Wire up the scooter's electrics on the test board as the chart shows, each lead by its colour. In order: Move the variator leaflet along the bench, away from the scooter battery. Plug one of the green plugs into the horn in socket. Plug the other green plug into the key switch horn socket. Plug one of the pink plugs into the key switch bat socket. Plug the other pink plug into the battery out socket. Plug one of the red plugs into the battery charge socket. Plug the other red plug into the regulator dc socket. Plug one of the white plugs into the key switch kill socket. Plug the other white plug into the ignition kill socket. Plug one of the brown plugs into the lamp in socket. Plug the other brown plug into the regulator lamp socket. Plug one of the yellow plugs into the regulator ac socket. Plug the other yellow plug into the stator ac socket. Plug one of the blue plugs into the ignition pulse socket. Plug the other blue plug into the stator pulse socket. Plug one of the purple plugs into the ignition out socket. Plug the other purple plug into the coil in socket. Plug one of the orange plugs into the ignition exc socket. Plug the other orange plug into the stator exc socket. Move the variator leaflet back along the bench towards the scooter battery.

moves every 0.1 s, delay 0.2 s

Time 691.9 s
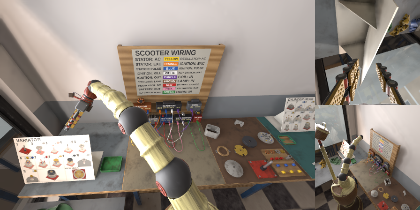C541 R368640365440561449527456415040e482582323

R470496491495518508500
R476496492497515507500
R484497494498511505500
R491498497499507503500
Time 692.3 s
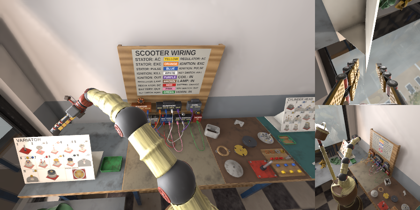C540 R353639361422549462510450414040e482577316

R496498499
R500498500500502501500
hold
hold
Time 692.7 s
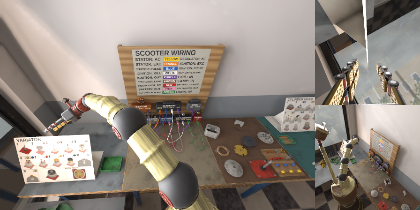C540 R350638360418547466506449414043e481576315

hold
hold
hold
R502503495
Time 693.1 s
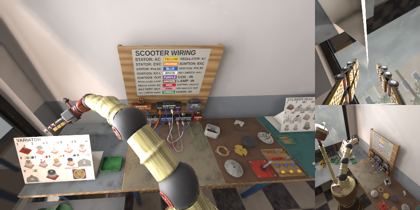C540 R350639360418546467506449414043e482575314

R502509492
R502515488
R502518487
R503520485
R503521486
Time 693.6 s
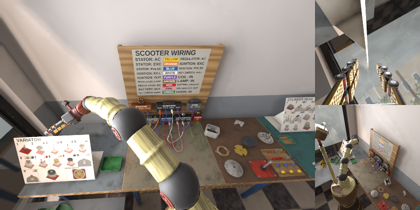C540 R350643357418546467506449414043e481575313

R502517487
R502513490
R502506494
hold
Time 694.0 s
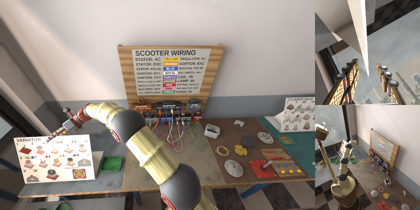C540 R351652353418546467506449414043e480576312

R502498499
R502498499500500500460
R502498499500500500460
R501498499500500500460
hold
